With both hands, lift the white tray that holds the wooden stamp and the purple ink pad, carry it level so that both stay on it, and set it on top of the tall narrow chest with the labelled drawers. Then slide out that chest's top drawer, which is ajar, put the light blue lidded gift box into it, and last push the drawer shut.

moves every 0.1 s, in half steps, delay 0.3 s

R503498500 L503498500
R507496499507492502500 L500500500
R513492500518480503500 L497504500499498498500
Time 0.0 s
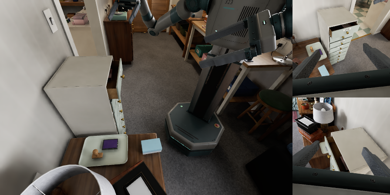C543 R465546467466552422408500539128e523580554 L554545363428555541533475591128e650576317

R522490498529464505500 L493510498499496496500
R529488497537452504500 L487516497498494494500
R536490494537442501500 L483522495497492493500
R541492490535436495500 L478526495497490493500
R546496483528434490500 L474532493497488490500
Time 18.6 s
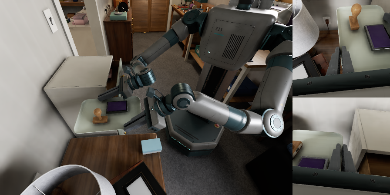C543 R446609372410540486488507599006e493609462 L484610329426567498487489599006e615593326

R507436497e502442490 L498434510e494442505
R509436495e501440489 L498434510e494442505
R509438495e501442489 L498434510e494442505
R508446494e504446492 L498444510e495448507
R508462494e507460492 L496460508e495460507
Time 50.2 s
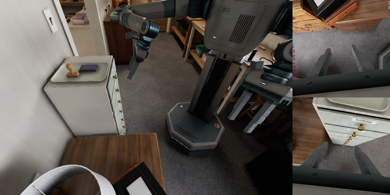C543 R480604415458591496491500600080e473544494 L590596322471591470479525595061e683544301

hold
hold
hold
hold
hold
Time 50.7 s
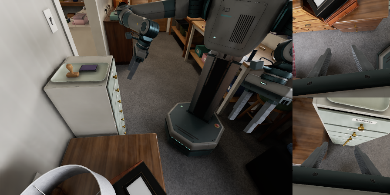C543 R480604415458591496491500600080e472544494 L590596322471591470479525595061e683544301

hold
hold
hold
hold
hold
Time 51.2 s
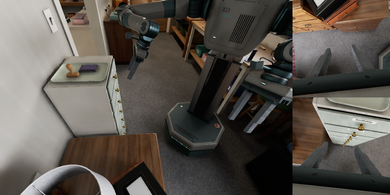C543 R480604415458591496491500600080e472544494 L590596322471591470479525595061e683544301

done
